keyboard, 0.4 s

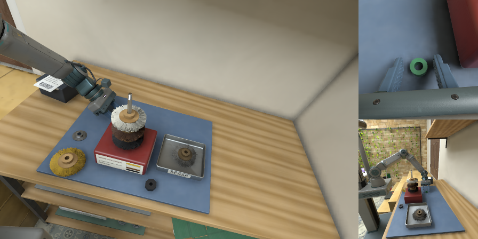R -114 573 532, 73 67 -12, -16 0 -99, 44. Camera 605, 16 70 70, 98 -22 0

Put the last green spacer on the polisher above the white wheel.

> x44
